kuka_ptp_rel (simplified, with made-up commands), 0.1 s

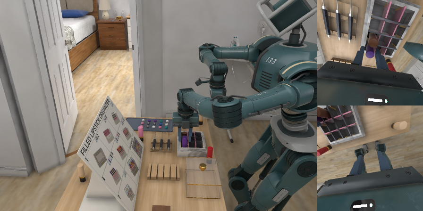R joints 83 25 -89 124 -96 92 -81, 310 -42 148, 1 0 -100, 0 -100 0, 42. L joints 85 31 -100 99 -96 78 -19, 447 104 77, 0 0 -100, -100 -4 0, 33. Torso joints 424. Base. Camera 462 1108 736, 9 -89 -44, -100 -9 -1

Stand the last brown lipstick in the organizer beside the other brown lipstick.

L: PTP_REL {A1 1.00, A2 0.23, A3 0.73, A4 0.50, A5 1.00, A6 1.10, A7 0.03}
